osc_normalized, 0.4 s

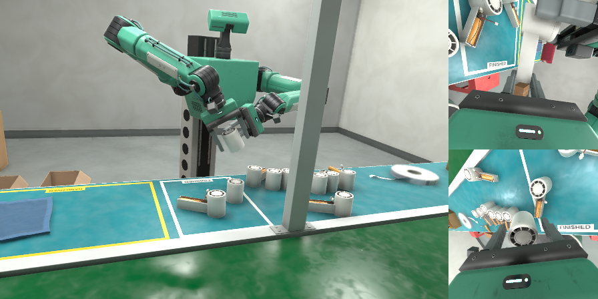R 617 -390 178, 25 43 -87, -43 -75 -50, 79. L 529 -332 171, -10 -88 -47, -25 -43 87, 29. Camera 1347 -1039 449, -73 61 -30, 62 78 7

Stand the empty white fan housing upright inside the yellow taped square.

[0.002, 0.000, -0.001, 0.000, 0.000, 0.000, 0.15, 0.000, 0.001, 0.000, 0.000, 0.000, 0.000, 0.57]
